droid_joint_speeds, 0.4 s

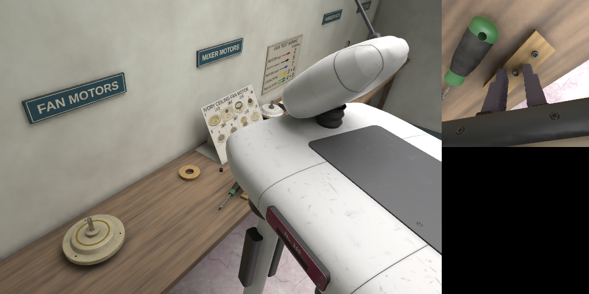R joints 84 85 -100 125 -99 85 45, 602 -140 30, 0 0 -100, -7 -100 0, 22. Torso joints 647. Base. Camera -200 433 919, 73 -38 -57, -43 -90 5

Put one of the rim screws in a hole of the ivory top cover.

[0.00, 0.00, 0.00, 0.00, 0.00, 0.00, 0.00, 1.00, 0.000, 0.000, 0.000, 0.000]
